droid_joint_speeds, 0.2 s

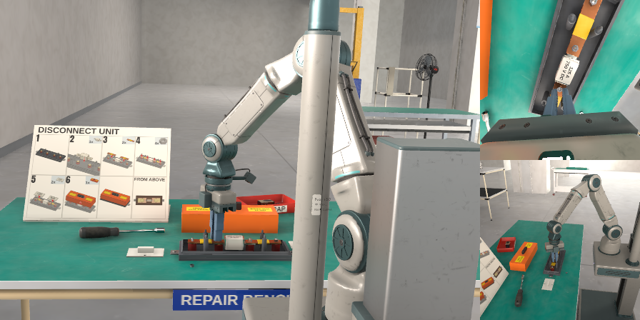R joints -15 25 23 113 -12 45 -68, 434 258 901, -1 1 -100, -92 -39 1, 9. Torso joints 468. Base. Camera -860 358 1339, 98 -12 -18, -11 -99 4

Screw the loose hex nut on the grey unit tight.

[-0.39, -0.05, -0.48, -0.01, 0.26, -0.05, 1.83, 1.00, 0.000, 0.001, 0.000, 0.00]
